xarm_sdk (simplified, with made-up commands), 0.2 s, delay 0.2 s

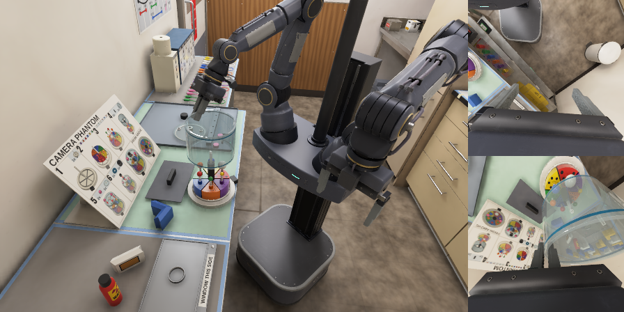R 442 -197 294, 54 1 -84, -2 100 -1, 7. L 397 324 307, 0 0 -100, 0 100 0, 110. Base. Camera 854 459 758, -52 -58 -63, -76 64 4
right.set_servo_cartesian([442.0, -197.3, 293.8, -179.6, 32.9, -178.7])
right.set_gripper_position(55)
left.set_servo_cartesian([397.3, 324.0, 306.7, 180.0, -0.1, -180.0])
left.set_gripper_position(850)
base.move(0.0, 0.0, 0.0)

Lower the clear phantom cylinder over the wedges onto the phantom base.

right.set_servo_cartesian([441.9, -197.8, 204.8, -180.2, 33.0, -178.2])
right.set_gripper_position(0)
left.set_servo_cartesian([397.2, 323.4, 306.9, 180.0, 0.0, -180.0])
